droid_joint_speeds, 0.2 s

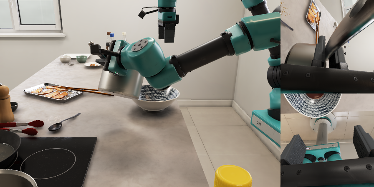R joints -19 26 82 -19 79 24, 619 -198 298, 0 0 -100, 0 -100 0, 94. L joints -7 49 73 -92 -36 116, 883 40 268, 61 -77 -18, -32 -45 83, 12. Camera 894 869 445, -15 -93 -34, -99 16 0

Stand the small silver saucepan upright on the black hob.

[0.00, 0.00, 0.00, 0.00, 0.00, 0.00, 0.00, 0.11, 0.04, -0.04, 0.67, 0.32, -0.22, 1.00]
